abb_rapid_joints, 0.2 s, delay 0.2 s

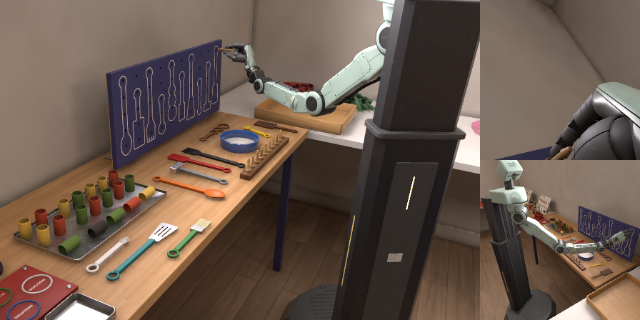R joints -31 39 54 5 25 47, 805 470 331, 54 84 4, 58 -41 70, 0, tips 19 46 148, 22 68 150, 8 54 76, -13 52 68. Torso joints 638. Base. Camera -1281 648 744, 90 -11 -42, -10 -99 5
MoveAbsJ [-30.7,39.3,53.6,4.9,24.6,47.4], vmax, fine, tool0;
g_MoveTo 0.0;
Set_thumb [19.4,45.7,148.3];
Set_index [22.2,67.8,150.1];
Set_middle [8.0,53.7,76.0];
Set_ring [-13.4,52.2,67.6];
Set_torso [637.7];
Set_base [0.0,0.0,0.0];

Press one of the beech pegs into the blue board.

MoveAbsJ [-30.9,40.1,51.4,4.4,26.2,48.2], vmax, fine, tool0;
Set_thumb [22.4,58.7,143.4];
Set_index [24.1,55.2,145.7];
Set_middle [8.0,53.2,76.7];
Set_base [0.1,0.0,0.0];
